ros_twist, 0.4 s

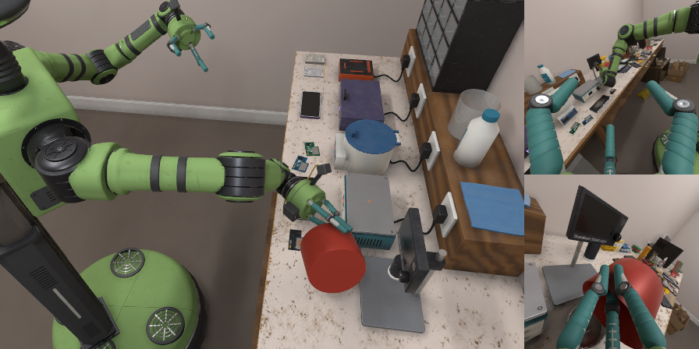R 490 -526 163, 6 -100 2, -50 -1 86, 10. L 494 54 325, -17 -98 -7, -95 15 27, 102. Camera 58 -793 879, 41 53 -74, 79 -61 0

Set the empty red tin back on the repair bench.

right_twist: {linear: {x: -0.088, y: -0.043, z: 0.042}, angular: {x: 0.54, y: -0.50, z: -0.08}}
right_gripper: {position: 0.000}
left_twist: {linear: {x: 0.000, y: 0.000, z: 0.000}, angular: {x: 0.00, y: 0.00, z: 0.00}}
left_gripper: {position: 0.102}
